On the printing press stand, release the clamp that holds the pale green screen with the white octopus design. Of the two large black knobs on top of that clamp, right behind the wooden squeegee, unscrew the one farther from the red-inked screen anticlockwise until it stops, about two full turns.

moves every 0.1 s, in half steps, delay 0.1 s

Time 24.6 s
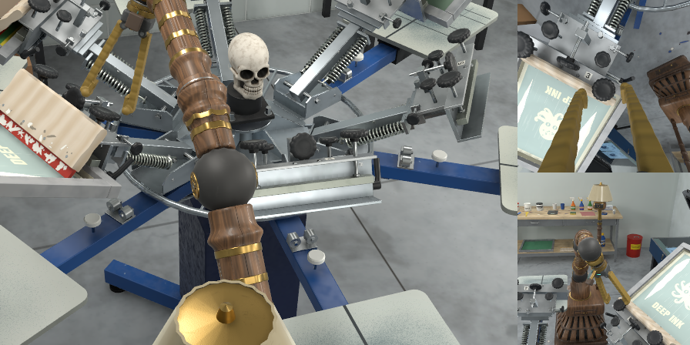C538 R423780677465590476593530478081

R514448495534510496500
R516448491538512495500
R516450488540512493500
R516448485540512493500
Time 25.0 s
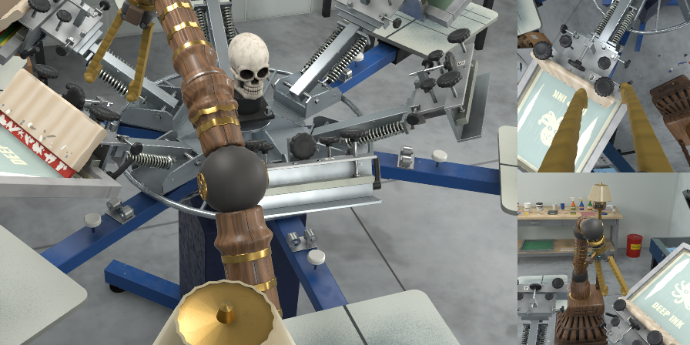C538 R426769676466594500592533480081

R516444482543512493500
R516444480541512495500
R514450479536510495500
R512462484527508494500
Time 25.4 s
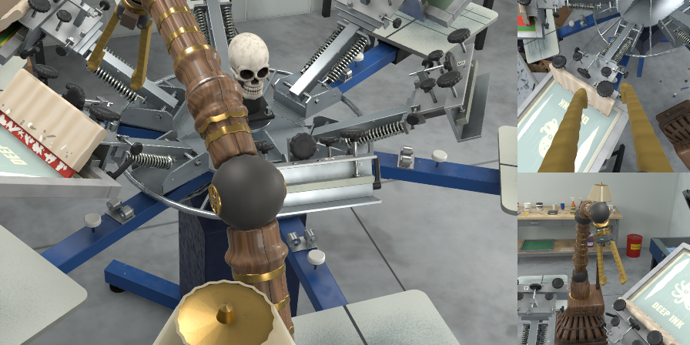C538 R430757672472591529592534482081

R508472488519506497500
R504484496
R501494499504500499500
R500500500501500499500
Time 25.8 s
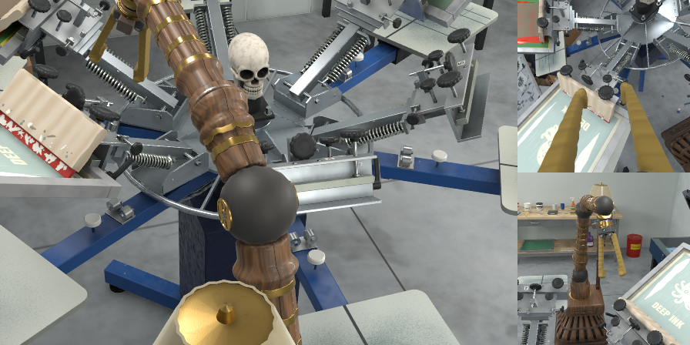C538 R432751670475587543592535483081

hold
hold
hold
hold
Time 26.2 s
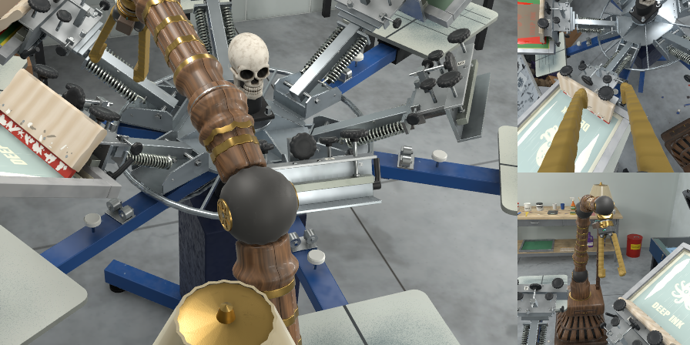C538 R432751670476587544592534483081

hold
hold
hold
hold
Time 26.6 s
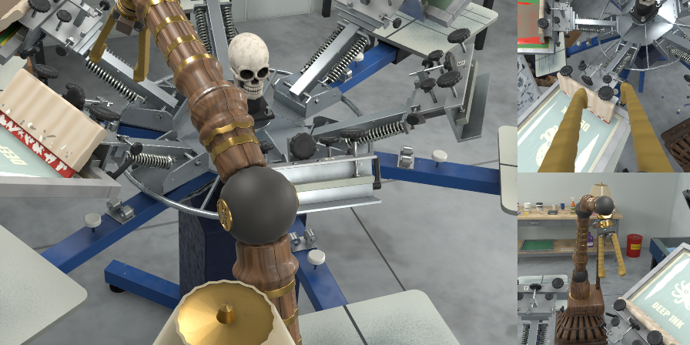C538 R432751670476587544592534483081

hold
hold
hold
hold
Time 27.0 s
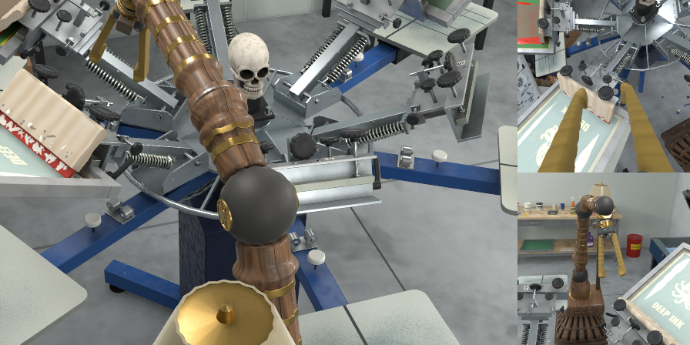C538 R432751670476587544592534483081

done
